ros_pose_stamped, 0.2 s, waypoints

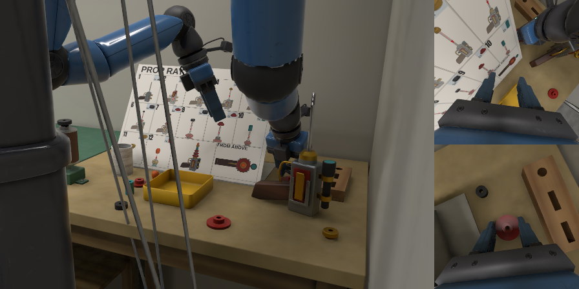R 536 58 26, 44 11 -89, 25 -97 0, 48. L 387 186 173, 35 -20 -91, -50 -86 0, 48. Base. Camera -232 -508 356, 64 72 -27, 75 -66 2
right_pose: {position: {x: 0.5365, y: 0.0576, z: 0.0256}, orientation: {x: -0.965, y: -0.121, z: -0.233, w: 0.027}}
right_gripper: {position: 0.0481}
left_pose: {position: {x: 0.3869, y: 0.1861, z: 0.1733}, orientation: {x: 0.944, y: -0.256, z: 0.201, w: 0.053}}
left_gripper: {position: 0.0476}
base: {forward: 0.0000, left: 0.0000, turn_left: 0.000}

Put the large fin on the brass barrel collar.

right_pose: {position: {x: 0.5378, y: 0.0578, z: 0.0236}, orientation: {x: -0.965, y: -0.121, z: -0.233, w: 0.027}}
left_pose: {position: {x: 0.3866, y: 0.1859, z: 0.1735}, orientation: {x: 0.944, y: -0.256, z: 0.202, w: 0.053}}
